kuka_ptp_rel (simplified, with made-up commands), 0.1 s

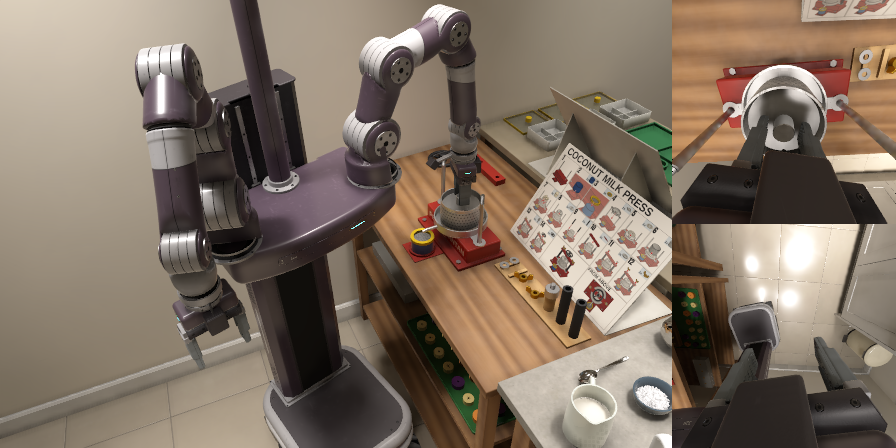R joints 31 -9 30 122 1 37 -31, 281 -318 1098, 1 0 -100, -1 -100 0, 78. L joints 88 19 49 105 2 7 -30, 71 474 915, 1 1 -100, 87 -50 0, 42. Torso joints 800. Base. Camera 931 -422 1831, -68 38 -63, 56 82 -11

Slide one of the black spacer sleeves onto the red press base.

R: PTP_REL {A1 -0.10, A2 0.00, A3 -0.01, A4 -0.01, A5 -0.03, A6 0.02, A7 0.13}
L: PTP_REL {A1 -2.37, A2 -1.27, A3 -1.65, A4 0.19, A5 -0.46, A6 2.73, A7 0.83}
